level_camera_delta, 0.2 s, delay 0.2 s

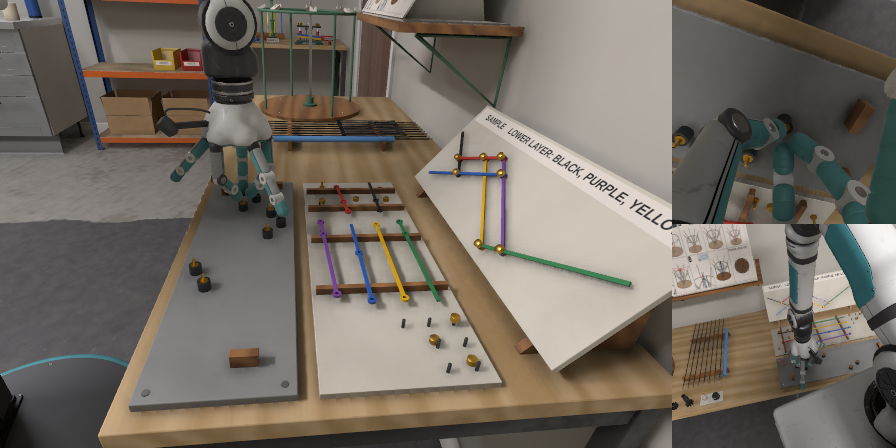R -146 283 596, 0 100 0, 49 0 87, 8, tips 0 -11 144, 112 -36 130, 7 10 145, -8 10 145, -110 -36 131. Camera 320, 2 49 87, 100 -4 0

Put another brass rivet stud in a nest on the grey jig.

R531485525500467500503t500497502i498500501m501501501r500501501l498499498
